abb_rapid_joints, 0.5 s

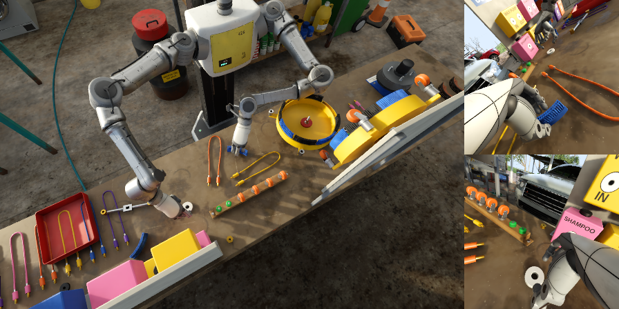R joints 77 85 -101 83 143 -32 -27, 635 -516 39, -8 30 -95, 97 26 0, 33, tips 14 17 125, 16 84 126, 7 47 80, -11 43 71. L joints 78 21 -87 116 37 -71 79, 494 -176 44, 0 0 -100, -74 67 0, 29, tips 15 -28 134, 26 -73 135, 7 -73 135, -11 -44 71. Torso joints 682. Base. Camera 939 -448 1024, -39 21 -90, 48 88 0
T_ROB_R: MoveAbsJ [77.2,85.4,-100.6,83.2,142.9,-32.2,-26.9], vmax, fine, tool0;
T_ROB_R: g_MoveTo 32.9;
T_ROB_R: Set_thumb [13.9,16.6,124.5];
T_ROB_R: Set_index [16.3,84.3,125.9];
T_ROB_R: Set_middle [6.6,47.1,80.2];
T_ROB_R: Set_ring [-11.0,43.4,71.0];
T_ROB_L: MoveAbsJ [77.6,20.5,-86.6,116.2,36.8,-71.3,78.7], vmax, fine, tool0;
T_ROB_L: g_MoveTo 28.7;
T_ROB_L: Set_thumb [14.9,-28.1,134.0];
T_ROB_L: Set_index [25.9,-72.6,135.3];
T_ROB_L: Set_middle [7.2,-73.4,135.1];
T_ROB_L: Set_ring [-10.5,-43.6,70.8];
Set_torso [682.0];
Set_base [0.0,0.0,0.0];

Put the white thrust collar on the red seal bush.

T_ROB_R: MoveAbsJ [74.0,85.2,-97.7,84.4,140.0,-30.3,-24.8], vmax, fine, tool0;
T_ROB_R: g_MoveTo 32.5;
T_ROB_R: Set_thumb [14.0,16.9,125.4];
T_ROB_R: Set_index [16.3,82.3,124.8];
T_ROB_R: Set_middle [6.3,47.5,80.4];
T_ROB_R: Set_ring [-11.0,43.4,70.3];
T_ROB_L: MoveAbsJ [77.5,20.5,-86.7,116.1,36.6,-71.2,78.7], vmax, fine, tool0;
T_ROB_L: Set_thumb [14.9,-27.8,134.0];
T_ROB_L: Set_index [25.9,-72.5,135.4];
T_ROB_L: Set_middle [7.3,-73.0,134.8];
T_ROB_L: Set_ring [-10.5,-44.2,70.4];
Set_torso [683.4];
Set_base [0.1,0.0,0.0];
